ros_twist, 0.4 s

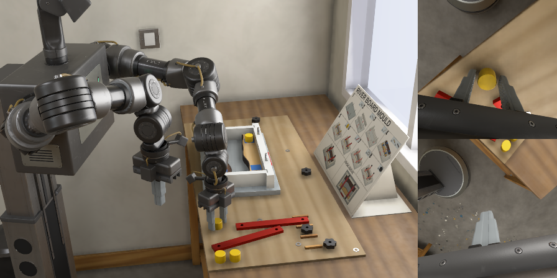R 404 -292 1135, 0 0 -100, 93 -36 0, 0. L 504 -54 907, 0 0 -100, 55 84 0, 41. Base. Camera 758 -1438 1904, -17 87 -45, 98 17 -4

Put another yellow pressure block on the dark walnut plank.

right_twist: {linear: {x: 0.000, y: 0.000, z: 0.000}, angular: {x: 0.00, y: 0.00, z: 0.00}}
right_gripper: {position: 0.000}
left_twist: {linear: {x: 0.000, y: 0.000, z: 0.000}, angular: {x: 0.00, y: 0.00, z: 0.00}}
left_gripper: {position: 0.001}
cmd_vel: {linear: {x: 0.000, y: 0.000}, angular: {z: 0.000}}
